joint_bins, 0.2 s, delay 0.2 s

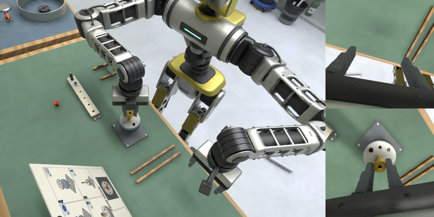R joints 86 13 -82 94 -94 98 32, 412 7 134, 0 0 -100, -75 66 0, 24. L joints 103 67 -95 104 -84 95 -148, 422 331 172, 0 0 -100, -10 -100 0, 90. Torso joints 430. Base. Camera 699 308 756, -50 -31 -81, -67 73 14

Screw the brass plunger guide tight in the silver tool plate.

127 128 129 128 127 129 209 0 128 128 128 128 128 128 128 208 128 128 128 128
